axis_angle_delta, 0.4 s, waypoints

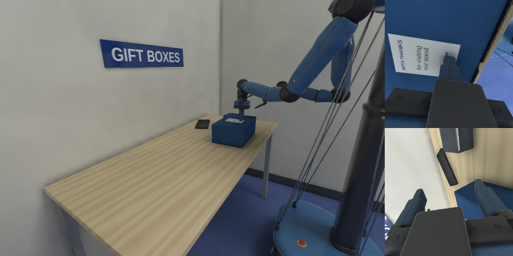R 525 -262 221, 85 -6 -53, -53 4 -85, 90. L 532 -10 145, 0 0 -100, -100 -2 0, 0. Base. Camera 156 1139 471, 53 -79 -31, -83 -55 -4

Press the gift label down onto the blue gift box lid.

right position: 0.0 0.0 0.0
left position: 0.0 -1.6 -0.5
base: 0.0 0.0 0.0
